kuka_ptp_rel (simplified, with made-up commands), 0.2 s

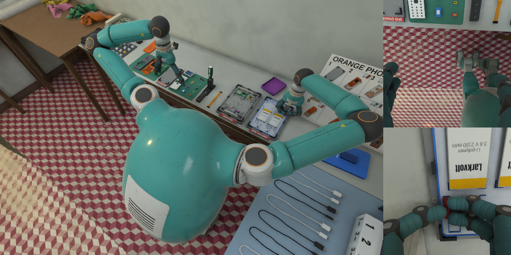R joints 122 71 -95 100 101 -76 -37, 536 -216 7, 1 0 -100, -1 100 0, 0, tips 0 -9 130, 12 8 131, -12 8 131. L joints 129 108 -57 139 -46 104 -22, 277 279 200, 0 0 -100, 0 -100 0, 126, tips 0 75 145, 12 -74 147, -12 -74 147. Torso joints 365. Base. Camera -213 -258 827, 42 38 -82, 59 -80 -6

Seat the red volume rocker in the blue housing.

R: PTP_REL {A1 -0.14, A2 -0.16, A3 0.00, A4 -0.21, A5 -0.07, A6 0.10, A7 -0.06}
R: GRIP(0.0)
